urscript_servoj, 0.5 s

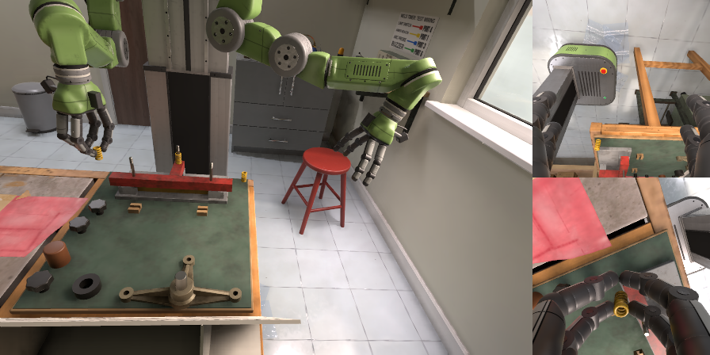R joints -8 -62 66 110 118 150 -32, 276 -169 146, 1 0 -100, -93 38 -1, 0, tips 18 -10 144, 18 6 144, -18 13 146, -18 -14 146. L joints 67 -25 92 30 122 158 -131, 246 475 130, 2 -38 -93, 100 3 0, 126, tips 18 74 147, 18 -74 147, -18 -74 147, -18 74 147. Torso joints 712. Base. Camera 872 153 487, -82 13 -55, 7 99 12
servoj([-0.1476, -1.0784, 1.1582, 1.9173, 2.0535, 2.6228, -0.5517]) # right
rq_move(255) # right
set_thumb([0.018, -0.010, 0.144]) # right
set_index([0.018, 0.006, 0.144]) # right
set_middle([-0.018, 0.013, 0.146]) # right
set_ring([-0.018, -0.014, 0.146]) # right
servoj([1.1607, -0.4386, 1.6075, 0.5208, 2.1218, 2.7634, -2.2793]) # left
rq_move(0) # left
set_thumb([0.018, 0.074, 0.147]) # left
set_index([0.018, -0.074, 0.147]) # left
set_middle([-0.018, -0.074, 0.147]) # left
set_ring([-0.018, 0.074, 0.147]) # left
set_torso([0.712])
set_base([0.000, 0.000, 0.0000])

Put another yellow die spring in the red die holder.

servoj([-0.4548, -1.0043, 1.1233, 1.9580, 1.8155, 2.8893, 0.3652]) # right
set_thumb([0.018, -0.010, 0.145]) # right
set_index([0.018, 0.007, 0.144]) # right
set_middle([-0.018, 0.006, 0.144]) # right
set_ring([-0.018, -0.006, 0.144]) # right
set_base([0.000, 0.000, -0.0002])
